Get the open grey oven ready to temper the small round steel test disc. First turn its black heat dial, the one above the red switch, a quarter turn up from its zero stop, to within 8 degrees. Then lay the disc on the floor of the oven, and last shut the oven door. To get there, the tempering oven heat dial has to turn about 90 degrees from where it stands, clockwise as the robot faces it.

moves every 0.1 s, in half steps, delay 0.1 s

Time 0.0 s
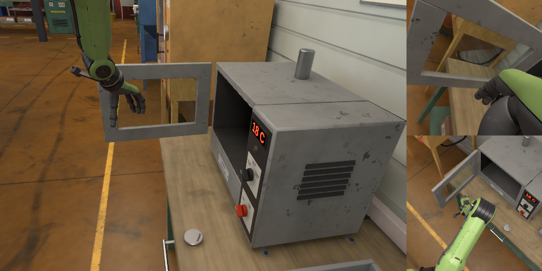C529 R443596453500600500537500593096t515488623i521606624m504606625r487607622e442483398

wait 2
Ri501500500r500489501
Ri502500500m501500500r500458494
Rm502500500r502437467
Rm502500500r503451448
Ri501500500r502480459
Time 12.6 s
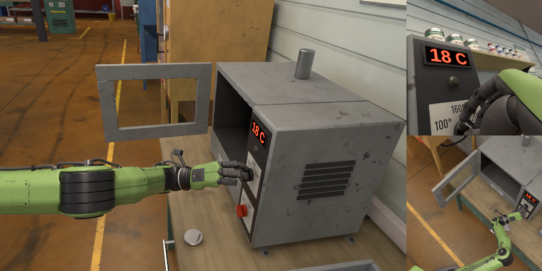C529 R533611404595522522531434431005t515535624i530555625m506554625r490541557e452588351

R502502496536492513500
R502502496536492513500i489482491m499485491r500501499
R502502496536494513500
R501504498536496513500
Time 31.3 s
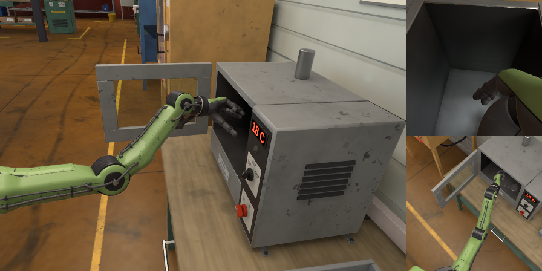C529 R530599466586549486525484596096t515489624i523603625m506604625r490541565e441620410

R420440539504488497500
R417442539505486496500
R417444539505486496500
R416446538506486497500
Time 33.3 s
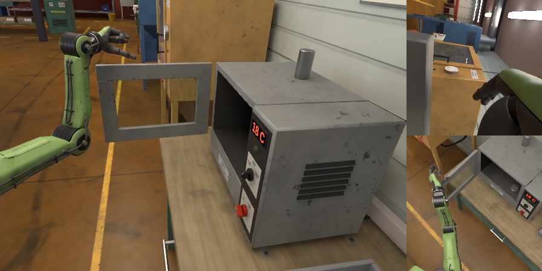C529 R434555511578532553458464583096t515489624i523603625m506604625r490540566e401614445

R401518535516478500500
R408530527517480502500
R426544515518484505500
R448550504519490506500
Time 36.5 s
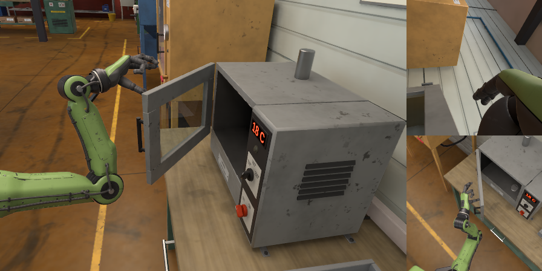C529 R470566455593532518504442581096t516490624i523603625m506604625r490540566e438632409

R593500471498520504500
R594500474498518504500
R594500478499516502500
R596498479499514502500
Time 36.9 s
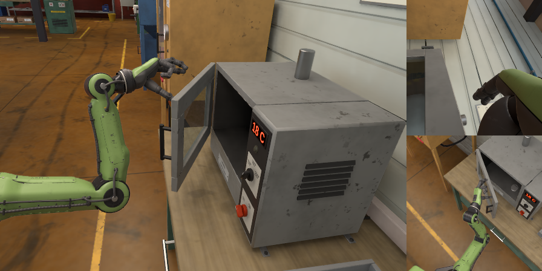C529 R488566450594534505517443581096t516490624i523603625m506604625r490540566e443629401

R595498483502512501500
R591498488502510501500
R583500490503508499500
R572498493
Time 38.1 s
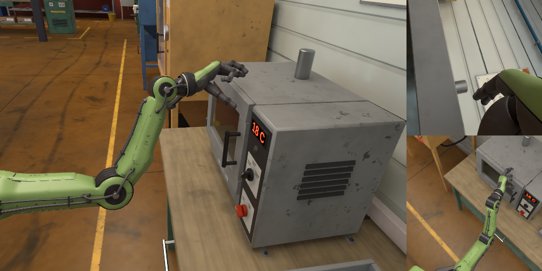C529 R530566445594534496526439575096t516490624i523603625m506604625r490540566e448619395

R515500501
R513498500
R509500500
R507500499503500499500
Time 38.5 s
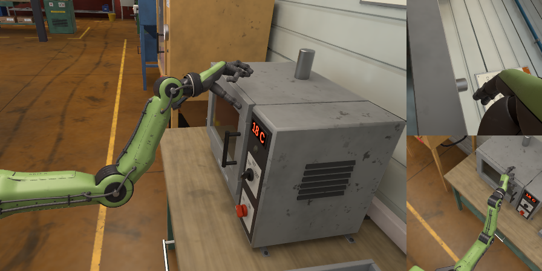C529 R532565446594534496526438574096t516488623i523603625m506604625r490540566e448618395

Rt499501500
R504502500500500500500
R504504502t498503501
Rt497503501
hold
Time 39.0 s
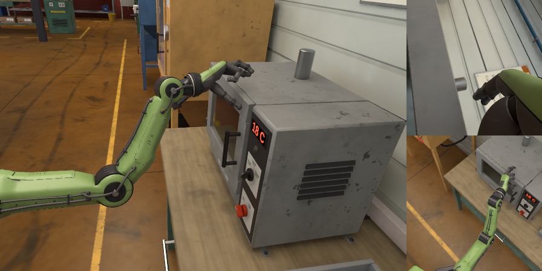C529 R533565445594535496526437573096t516488623i523603625m506604625r490540566e449618395

R495498502t497504501
R483492498499500502500
R464480494
R445468493499500502500t501500500
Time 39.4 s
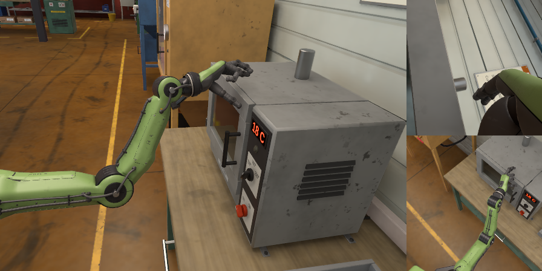C529 R530564444593536496527438574096t513491624i523603625m506604625r490540566e449618395

R437460491500498500500t502498499
R444460490501498498500
R461470492
R478480495499498497500t500499500
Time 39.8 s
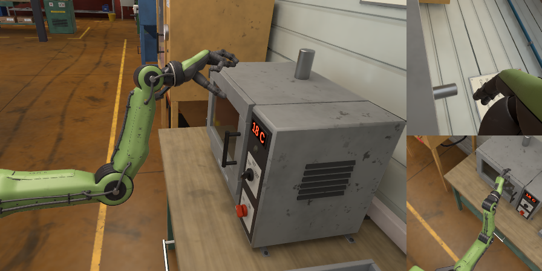C529 R518556442594535497526438574096t515490623i523603625m506604625r490540566e448616397

R489490499
R496498498500500500500
hold
hold
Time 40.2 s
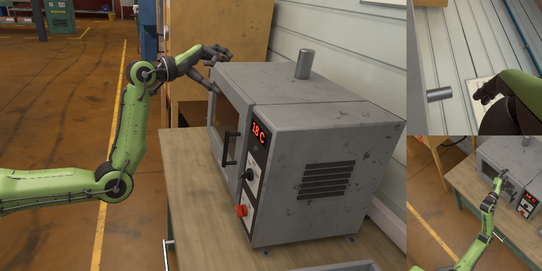C529 R516554442594534497525438574096t515489623i523603625m506604625r490540566e448616397

hold
hold
hold
hold
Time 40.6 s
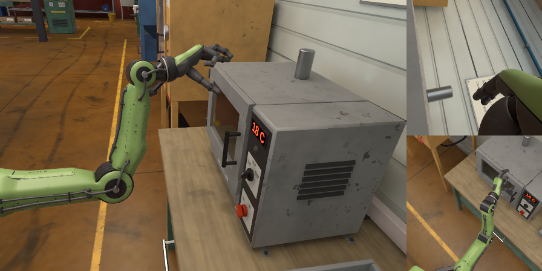C529 R516554442594534497525438574096t515489623i523603625m506604625r490540566e448616397

hold
hold
hold
hold
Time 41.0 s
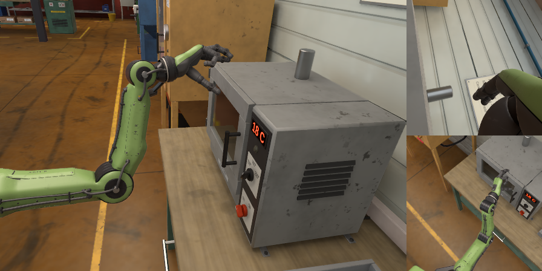C529 R516555442594534497525438574096t515489623i523603625m506604625r490540566e448616397

done
